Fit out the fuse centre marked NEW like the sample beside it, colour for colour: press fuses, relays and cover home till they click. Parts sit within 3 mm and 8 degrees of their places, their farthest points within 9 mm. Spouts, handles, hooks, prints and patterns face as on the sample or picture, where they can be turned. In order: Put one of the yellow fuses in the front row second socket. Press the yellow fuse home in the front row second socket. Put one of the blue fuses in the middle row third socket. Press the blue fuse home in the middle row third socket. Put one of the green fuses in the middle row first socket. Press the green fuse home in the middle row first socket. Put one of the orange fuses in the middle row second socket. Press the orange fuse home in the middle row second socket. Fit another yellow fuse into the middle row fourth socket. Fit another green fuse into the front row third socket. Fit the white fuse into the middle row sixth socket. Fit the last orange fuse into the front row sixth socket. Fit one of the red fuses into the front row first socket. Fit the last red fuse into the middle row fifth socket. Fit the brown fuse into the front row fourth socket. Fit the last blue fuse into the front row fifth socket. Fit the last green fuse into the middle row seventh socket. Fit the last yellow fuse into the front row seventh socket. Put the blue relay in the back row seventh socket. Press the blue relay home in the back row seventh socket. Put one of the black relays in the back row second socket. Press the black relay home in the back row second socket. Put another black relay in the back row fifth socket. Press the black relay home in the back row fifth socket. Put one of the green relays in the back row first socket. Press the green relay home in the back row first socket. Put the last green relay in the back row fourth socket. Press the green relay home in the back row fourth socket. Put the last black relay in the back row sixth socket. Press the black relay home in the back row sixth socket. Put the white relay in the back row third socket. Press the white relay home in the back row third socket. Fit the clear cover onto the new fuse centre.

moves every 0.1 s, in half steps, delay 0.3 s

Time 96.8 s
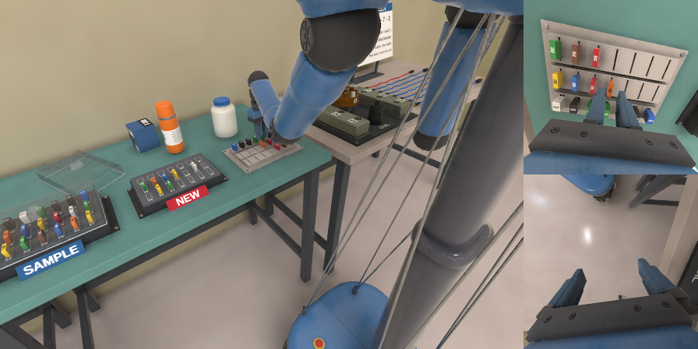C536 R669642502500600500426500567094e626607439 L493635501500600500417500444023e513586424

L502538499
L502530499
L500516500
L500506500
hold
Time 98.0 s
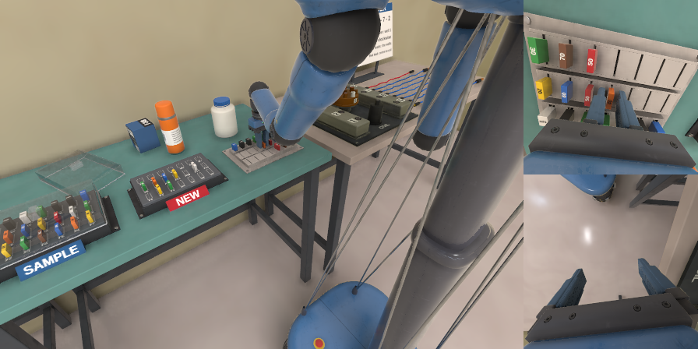C536 R669642502500600500426500567094e626607439 L493645501500600500417500444023e513586424

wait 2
L500494500
L500486500
L499474498
L499458498
L494446492
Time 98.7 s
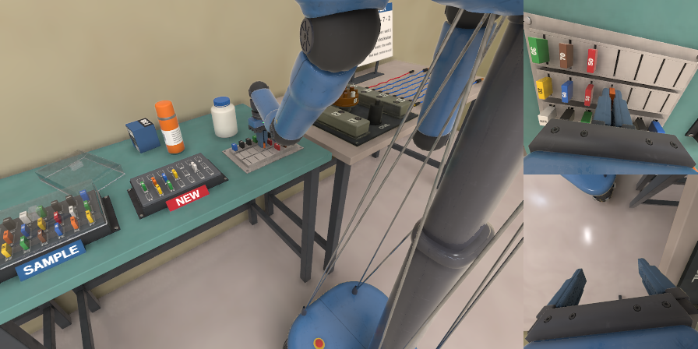C536 R669642502500600500426500567094e626607439 L493644501500600500417500444009e513586424

L484440482
L467446467
L451460452
L439478441
L430490432
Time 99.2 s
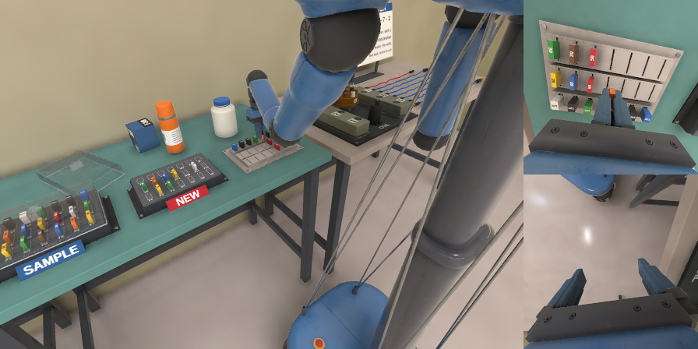C536 R669642502500600500426500567094e626607439 L491632499500600500417500444009e512587423

L428498429501500502500
L428500429505500504500
L426500431505500504500
L426500431504500505500
L426500431504500505500
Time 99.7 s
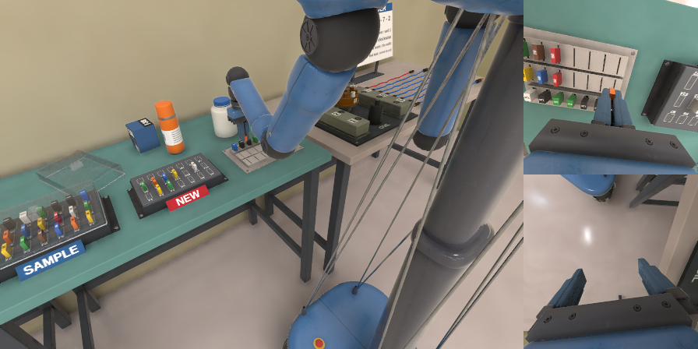C536 R669642502500600500426500567094e626607439 L474626483500600501417500444009e506592413

L428500429
L429500431500500503500
L429500431
L437502438
L448502449498500501500
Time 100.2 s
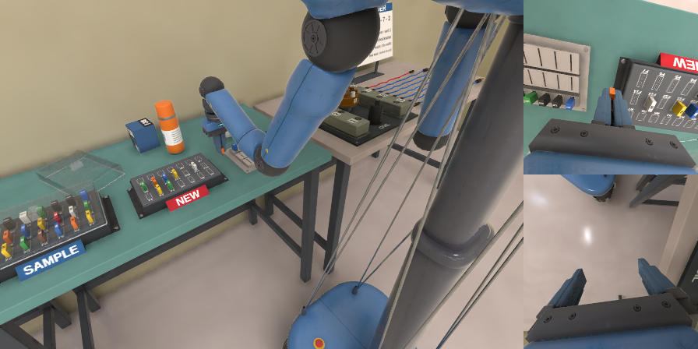C536 R669642502499600500426500567094e626607439 L453626463497600506417501444009e501597401

L465510464494500499500
L481522479491498495500
L493526490492500493500
L499522496496500495500
L502514499
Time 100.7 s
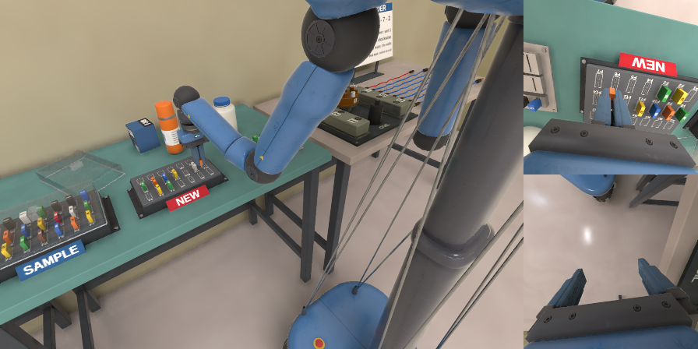C536 R669642501500600500426500567094e626607439 L438628448497600504417499444009e496597396

hold
hold
L500500500
hold
L501504502
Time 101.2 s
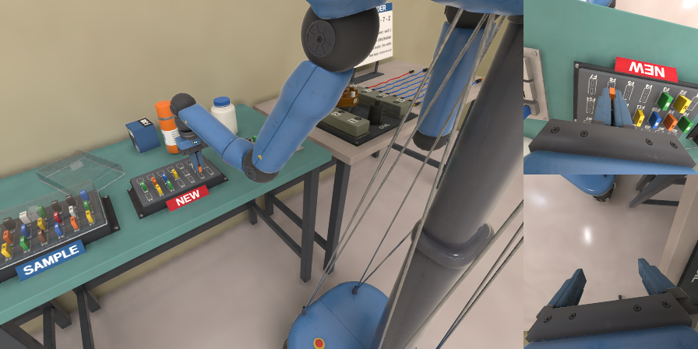C536 R669642502500600500426500567094e626607439 L437633446500600500417500444009e495596396

L500508503
L500514500
L500518500
L500522500
L500526500
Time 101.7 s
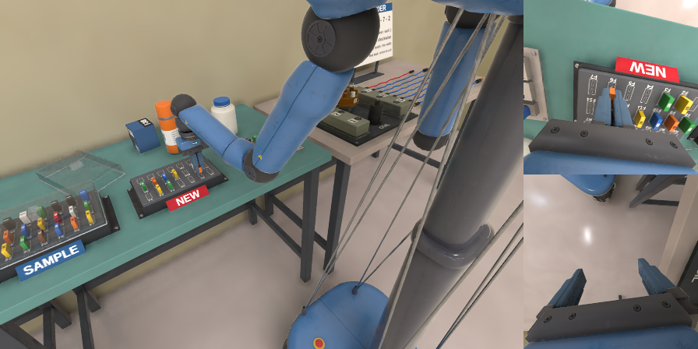C536 R669642502500600500426500567094e626607439 L437634447500600500417500444009e495597396

L500528500
L500528500
L500524500
hold
hold
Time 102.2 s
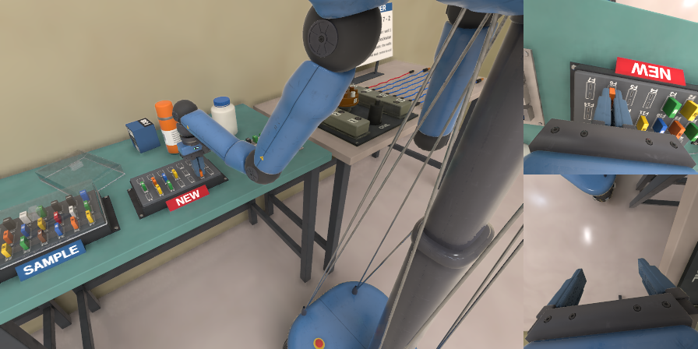C536 R669642501499600500426500567094e626607439 L437638447500600501417500444009e495597395

L500512500
L500504500499500498511
L500502500
hold
hold
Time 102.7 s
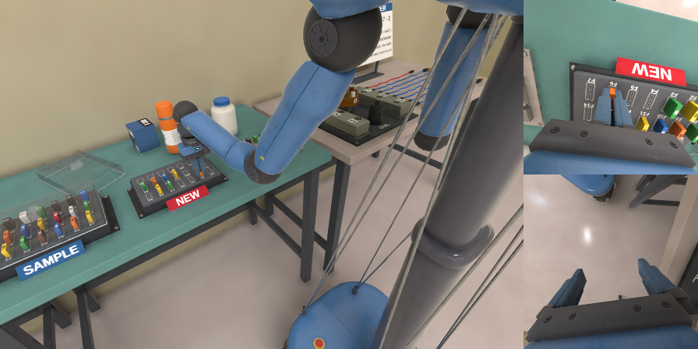C536 R669643501499600500426500567094e626607439 L437638447500600501417500444009e495597395

hold
L500498500
L500496500
L500490500
L500482500
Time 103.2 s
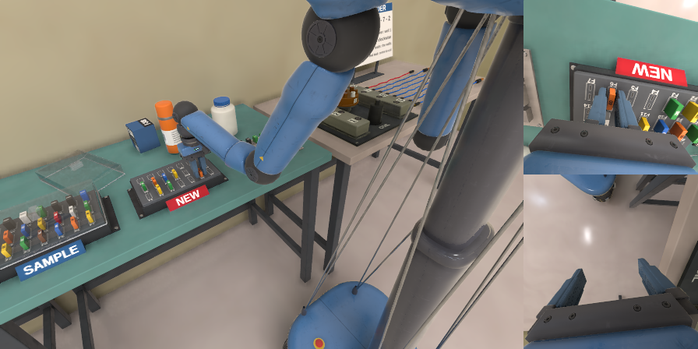C536 R669642502500600500426500567094e626607439 L437639447500600500417500444020e496597395

L503470500500500500503
L505462504
L518468514501500502500
L535480523
L556492537502500503500
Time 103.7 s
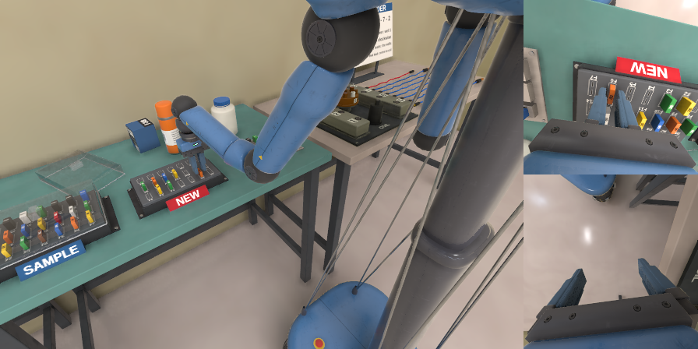C536 R669642502500600500426500567094e626607439 L437634447500600500417500444020e495597396

L572498551504500502500
L581500556
L584500557503498500500
L587500557
L587500557
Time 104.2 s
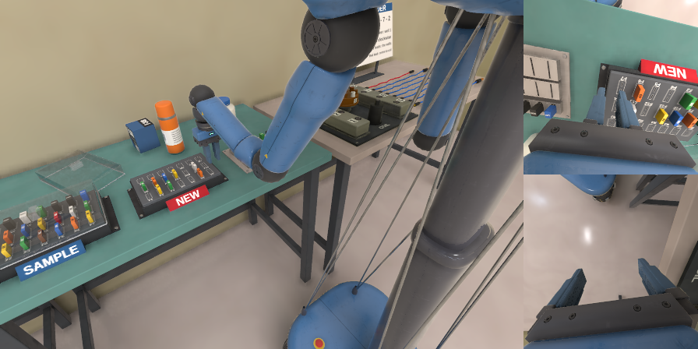C536 R669642502500600500426500567094e626607439 L454630458498600502417500444023e502598399

L585500558500500497500
L585500558498498497500
L587498557496498495500
L586500555496500495500
L587500557
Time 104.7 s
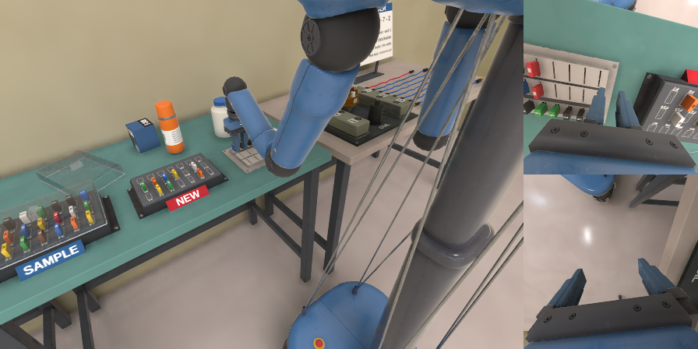C536 R669642502500600500426500567094e626607439 L475630473498600503418500443023e509598403

L586500555
L573498549500500500500
L562502541
L543512530
L523522517
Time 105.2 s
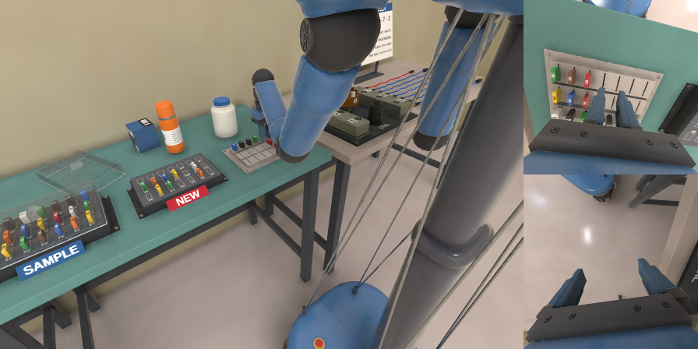C536 R669642502500600500426500567094e626607439 L499630489500600500418500442023e516594413

L510524507
L503518500
L499510498
L499502498500498500500
hold
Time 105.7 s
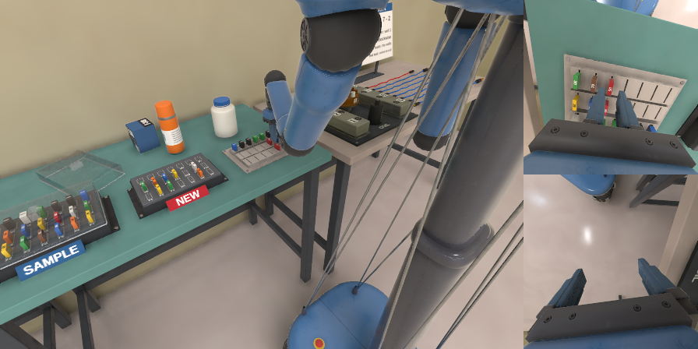C536 R669642502500600500426500567094e626607439 L508635495500600500418500442023e520592417

hold
L500512500500502500500
L500526500500504500500
L502536499
L500538500
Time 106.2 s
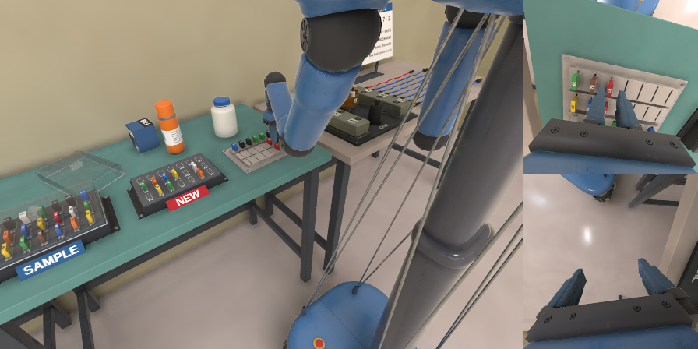C536 R669642502500600500426500567094e626607439 L508636494500600500418500442023e520592417

L500530500
L500516500
L500506500
hold
L499500498502500499478
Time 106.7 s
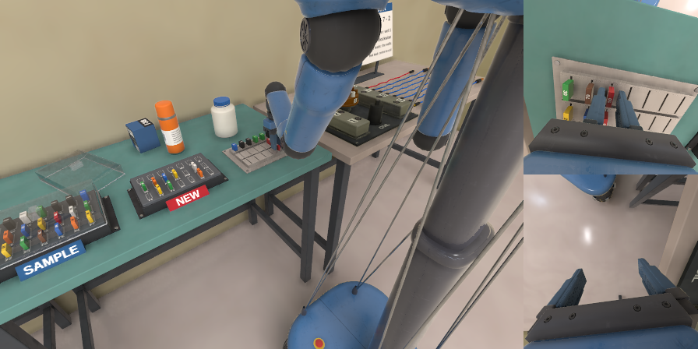C536 R669642502500600500426500567094e626607439 L508644494500600499418500443023e520593416

hold
hold
L502498499
hold
hold
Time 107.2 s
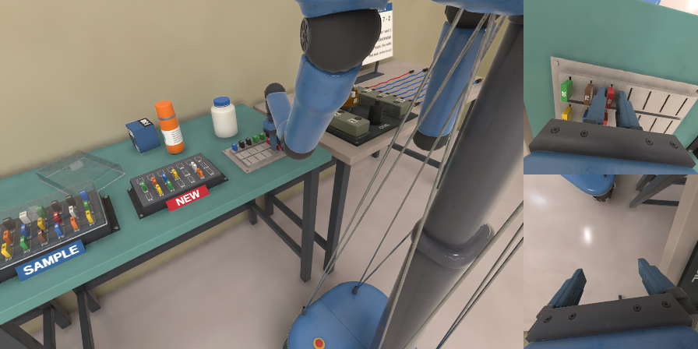C536 R669642502500600500426500567094e626607439 L508645494500600500418501443021e520593415

L500498500
L500492500
L500480500
L499462498
L495448496
L481440489
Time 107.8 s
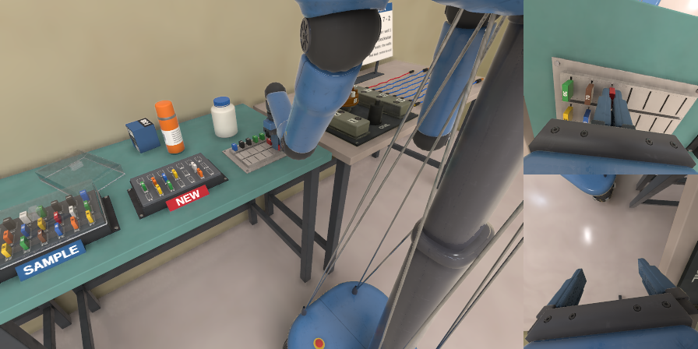C536 R669642502500600500426500567094e626607439 L508644494500600500418501443009e520593416

L467440477
L445454464504500502500
L426472453508500504500
L417488445508500504500
L413496443508500504500
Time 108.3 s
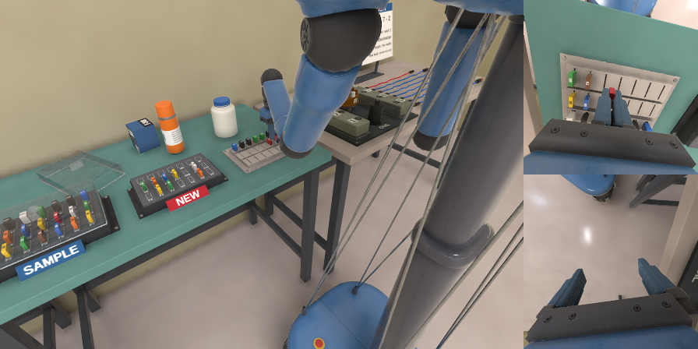C536 R669642502499600500426500567094e626607439 L504630492500600501418501443009e519593416

L412500442505500504500
L412500442502500506500
L412500442
L412500442500500503500
L412500442498500504500
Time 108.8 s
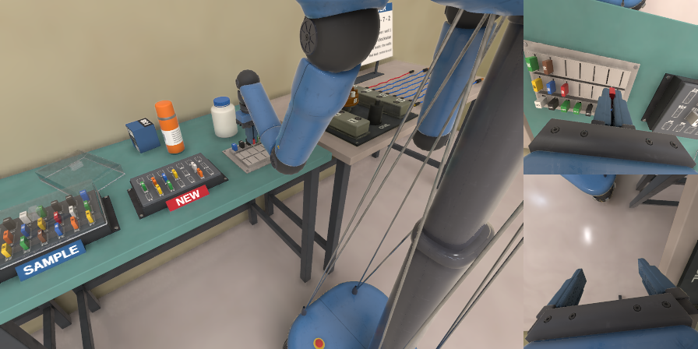C536 R669642501499600500426500567094e626607439 L481626477498600508418503443009e512598404

L414500440
L414500440497500502500
L414500440496500501500
L414500440494500499500
L414500440494500499500
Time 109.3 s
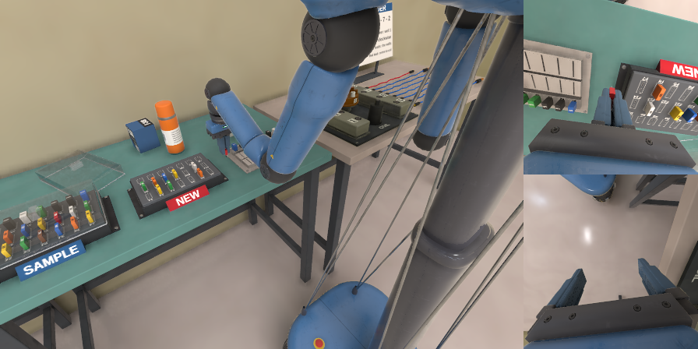C536 R669642502499600500426500567094e626607439 L454626459494600508418500443009e503599397

L414500440495500496500
L414498440494500495500
L415498439494500495500
L415500439495500496500
L414500440498500497500
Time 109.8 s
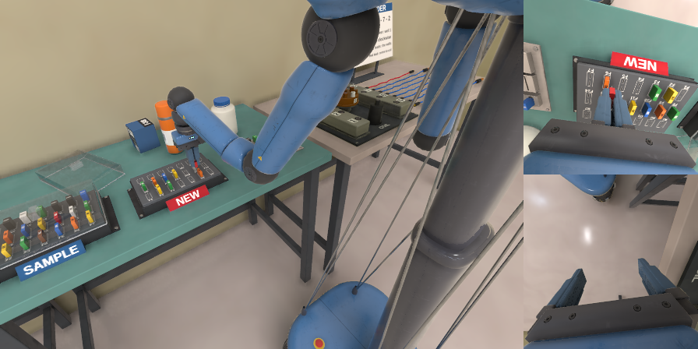C536 R669642502499600500426500567094e626607439 L432627444496600504417499444009e493596395

L416498443
L429498451
L442504461
L462516474
L482524486
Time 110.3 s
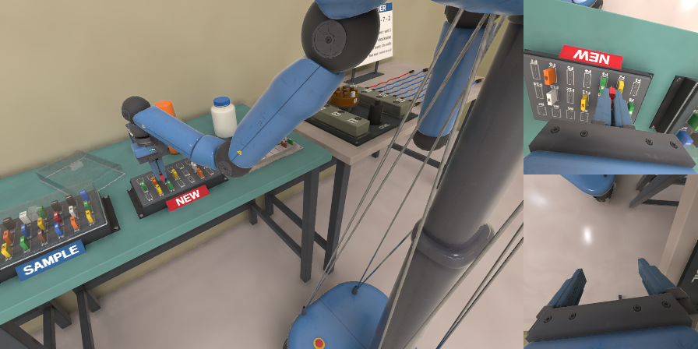C536 R669642502499600500426500567094e626607439 L408627427501600500417501444009e477588392

L494524495
L500520500
L501512502
hold
hold
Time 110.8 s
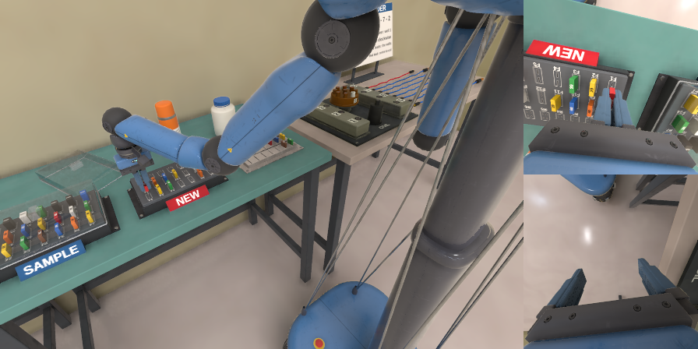C536 R669642502500600500426500567094e626607439 L399631420500600500417500444009e471584390

hold
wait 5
L497504500
L497512500
L497516500
L499520498
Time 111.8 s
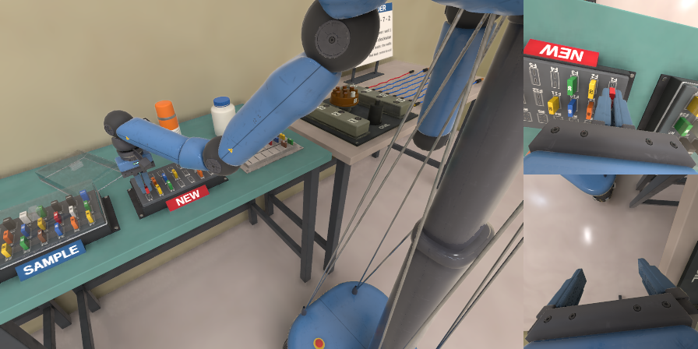C536 R669642502500600500426500567094e626607439 L399633421500600500417500444009e472584390

L500524500
L500528500
L500528500
L500528500
L500524500
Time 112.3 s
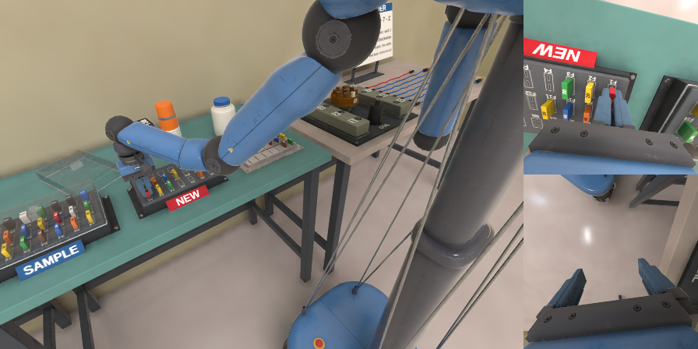C536 R669642501499600500426500567094e626607439 L398637421500600500417500444009e472584390

hold
hold
L500512500
L500504500499500498511
L500502500
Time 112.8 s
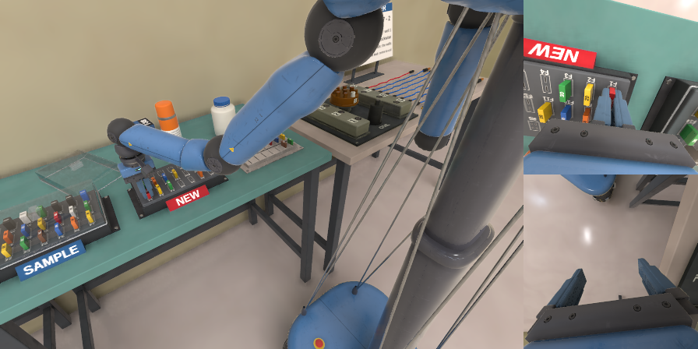C536 R670643501499600500426499567094e626607439 L398638421499600500417500444009e472584390

hold
L500500500
hold
L500490500
L500482500
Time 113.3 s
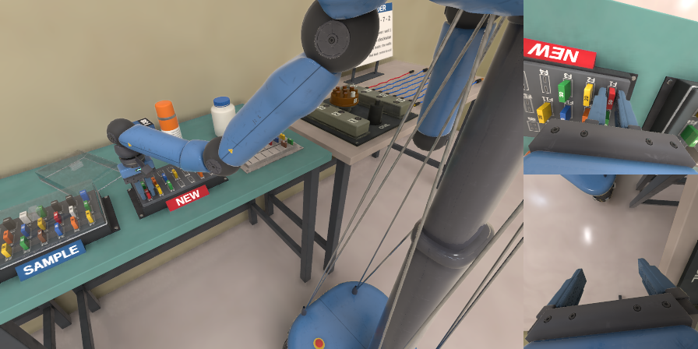C536 R669642502500600500426500567094e626607439 L398639421500600500417500444020e472585390

L501470502
L506462505500500500503
L519468515
L535482529
L554492544
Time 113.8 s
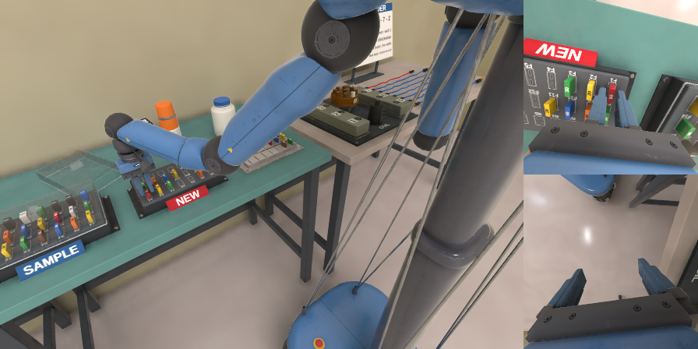C536 R669642502500600500426500567094e626607439 L398633421500600500417500444020e472584390

L568498556
L576500563
L580500567
L580500567
L578502566
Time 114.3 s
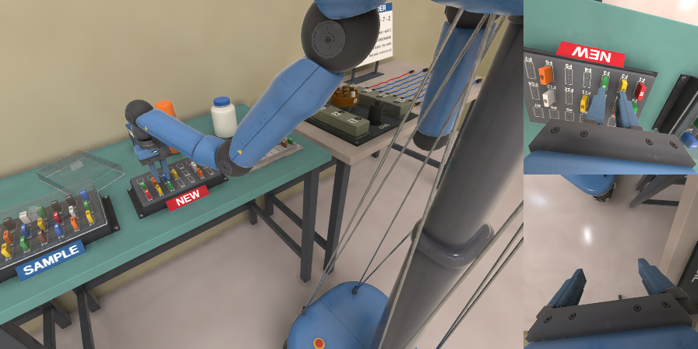C536 R669642502500600500426500567094e626607439 L412630432500600500417500444023e479589393

L578500566502498499500
L580500565
L578500566
L580500567
L580500567
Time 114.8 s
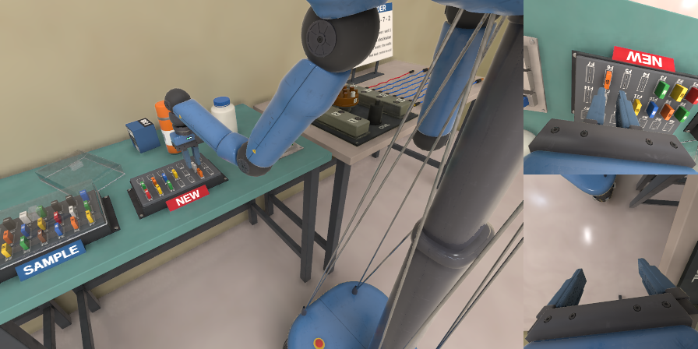C536 R669642502500600500426500567094e626607439 L434630451500600500418500443023e490593399

L580500567500498500500
L578498566
L578498566
L578500566
L578500566
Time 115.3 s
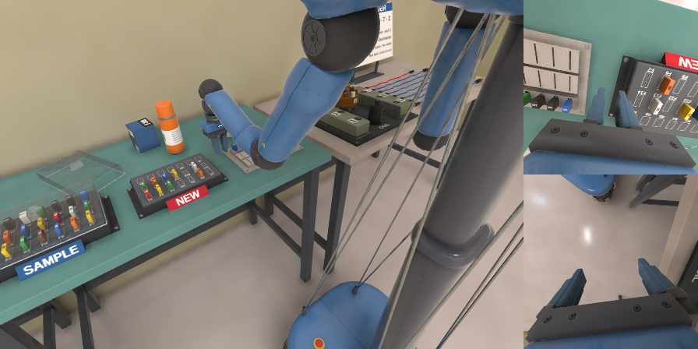C536 R669642502500600500426500567094e626607439 L459630472499600500418499442023e501594408

L578500566
L580500567
L580498567502498499500
L577498564
L570500558
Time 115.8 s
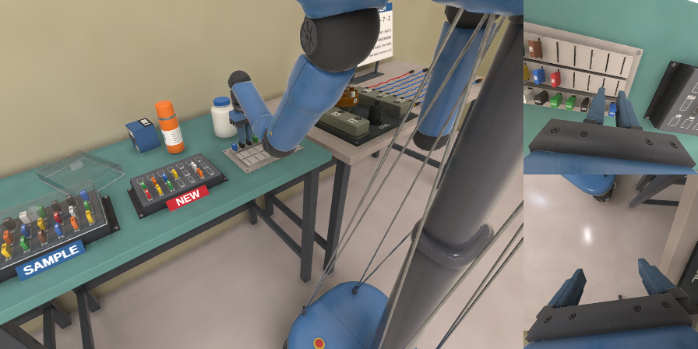C536 R669642502500600500426500567094e626607439 L479630489500600500418499442023e507591415

L559502548
L540512532
L522522519
L509522508
L503518500
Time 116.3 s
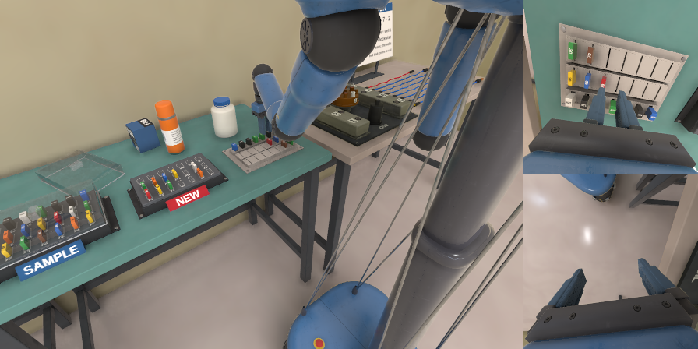C536 R669642502500600500426500567094e626607439 L499631505500600500419500441023e515583427

L499510498
hold
L500500500
hold
hold
